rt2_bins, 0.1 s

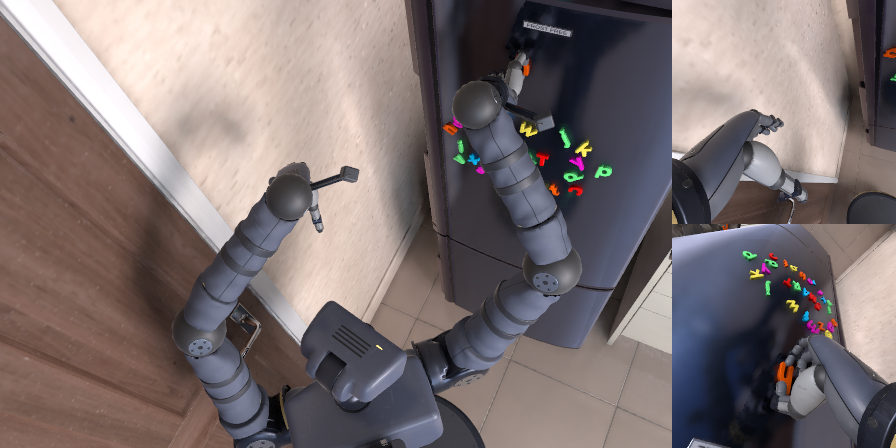R 425 -499 1541, 69 -72 -1, 4 6 -100, 14, tips 17 27 106, 17 68 108, 6 43 71, -10 41 63, -21 40 57. L 370 -50 1438, 0 0 -100, -100 0 0, 96, tips 15 12 123, 21 -106 124, 4 -106 125, -13 -107 122, -28 -104 102. Camera -251 -124 2397, 50 4 -87, -28 -94 -20

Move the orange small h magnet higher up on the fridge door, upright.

0 128 128 128 128 128 128 222 128 128 128 128 128 128 128 128 128 128 128 128 128 128 128 128 128 128 128 128 128 0 128 128 128 128 128 128 128 128 128 128 128 128 128 128 128
